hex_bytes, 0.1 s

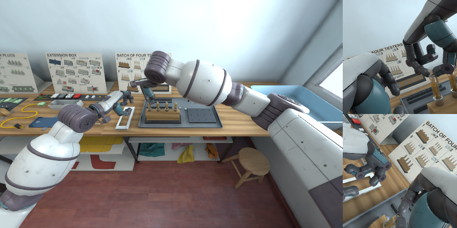R -122 391 492, -1 100 0, -49 -1 87, 0, tips 25 43 134, 27 70 136, 9 55 83. L -218 412 472, 40 80 45, -7 51 -85, 10, tips 24 -36 133, 26 -80 135, 9 -54 92. Base. Head 0 45. Camera 546, 0 71 71, 100 0 0

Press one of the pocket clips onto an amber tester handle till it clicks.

80180080D800800800FFC8008008008067F27F78008007F1800800800800800800E98800800800800800800800800800800800800800800
